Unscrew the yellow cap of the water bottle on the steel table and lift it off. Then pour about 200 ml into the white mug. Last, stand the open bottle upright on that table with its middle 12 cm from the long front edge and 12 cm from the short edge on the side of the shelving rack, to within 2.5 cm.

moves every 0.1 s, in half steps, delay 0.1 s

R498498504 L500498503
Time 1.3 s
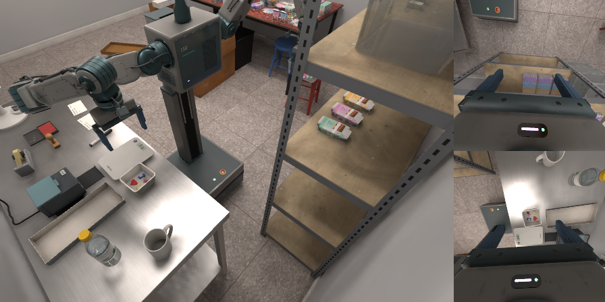C549 R419633378500600500432500427110e341613408 L587669528500600500568500573110e561552590

R498494504e500494500 L500496503
R498486504e500486500 L500486503e500488497
R497474503e500472500 L500474503e500476497
R497458503e498454504 L500458503e499462498
R498444504e496424511 L498446504e497450500
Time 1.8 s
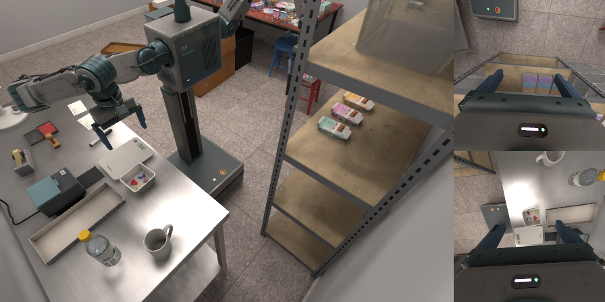C549 R419631378500600500432500427110e341609408 L587667528500600500568500573110e561549590

R498432504e494396518 L498434504e493442501
R500434503e494404515 L498434504e496440498
R500438503e498426507 L500438503e497442497
R500442503e500442500 L500442503e502444496
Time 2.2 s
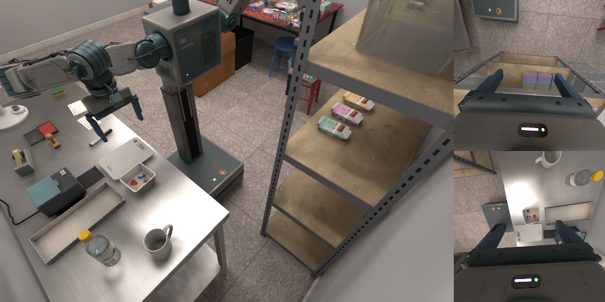C549 R419621378500600500432500427110e340595410 L587657529500600500568500573110e560540590

R498440501e500436503 L500440500e500442497
R498442501e500440500 L500442500e500444497
R498442504e500438503 L500442503e500444497
R498446504e502448499 L498446504e503446497
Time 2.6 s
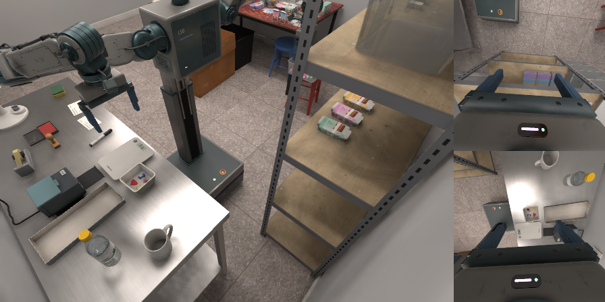C549 R419612377500600500432500427110e340586410 L587647528500600500568500573110e560531590

R498444504e500444500 L498446504e503446497
R498444504e500444500 L500446503e502446496
R500444503e500440503 L500444503e500446497
R500446503e500446500 L500446503e502446496
